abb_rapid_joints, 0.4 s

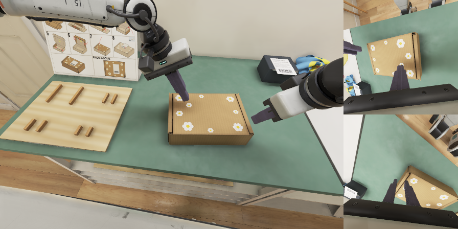R joints 114 57 -107 131 -98 75 46, 430 -203 897, 36 5 -93, -45 88 -13, 26. L joints 112 29 -114 97 -61 52 65, 484 23 891, 6 -42 -91, -14 90 -42, 0. Torso joints 272. Base. Head 9 53. Camera 144 12 1233, 60 10 -79, 16 -99 0
T_ROB_R: MoveAbsJ [113.7,57.3,-107.3,130.8,-98.4,74.9,46.3], vmax, fine, tool0;
T_ROB_R: g_MoveTo 26.0;
T_ROB_L: MoveAbsJ [112.3,29.4,-114.3,97.2,-61.2,52.4,65.3], vmax, fine, tool0;
T_ROB_L: g_MoveTo 0.0;
Set_torso [271.9];
Set_base [0.0,0.0,0.0];
Set_head [9.1,52.5];

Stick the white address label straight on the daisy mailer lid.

T_ROB_R: MoveAbsJ [113.0,60.5,-111.4,121.7,-109.0,70.0,17.9], vmax, fine, tool0;
T_ROB_L: MoveAbsJ [112.4,29.4,-114.3,97.1,-61.2,52.6,65.0], vmax, fine, tool0;
